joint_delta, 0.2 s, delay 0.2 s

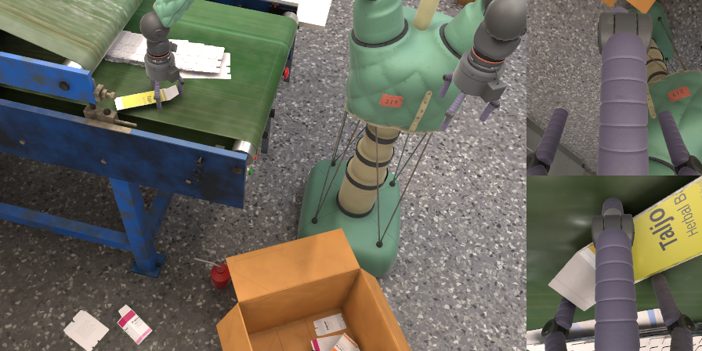R joints 63 34 15 70 -13 43 -84, 303 -717 961, 0 0 -100, 50 -87 0, 82. L joints -26 21 10 93 -20 67 35, 488 25 1260, 0 0 -100, 0 -100 0, 102. Torso joints 374. Camera 1290 -288 1979, -60 -7 -80, -19 98 6

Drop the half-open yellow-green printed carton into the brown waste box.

R490431506555503512505498 L500498500502500500500500
